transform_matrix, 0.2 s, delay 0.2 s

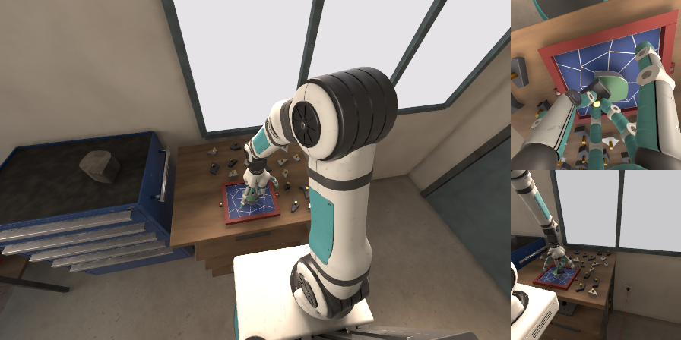R 456 99 90, 0 -1 -100, 91 41 0, 6, tips 0 -11 147, 91 -30 145, 7 10 147, -7 9 146, -89 -29 145. Base. Camera 17 176 804, 61 -10 -79, -16 -99 0
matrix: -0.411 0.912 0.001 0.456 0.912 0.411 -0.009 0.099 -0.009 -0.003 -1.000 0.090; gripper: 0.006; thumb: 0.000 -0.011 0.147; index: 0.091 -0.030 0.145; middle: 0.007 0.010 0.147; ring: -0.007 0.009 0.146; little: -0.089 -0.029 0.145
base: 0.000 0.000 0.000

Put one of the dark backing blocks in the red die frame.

matrix: -0.032 0.999 -0.003 0.408 0.999 0.032 -0.001 0.192 -0.001 -0.003 -1.000 0.089; gripper: 0.000; thumb: 0.000 0.005 0.137; middle: -0.002 -0.004 0.138; ring: 0.001 -0.003 0.138
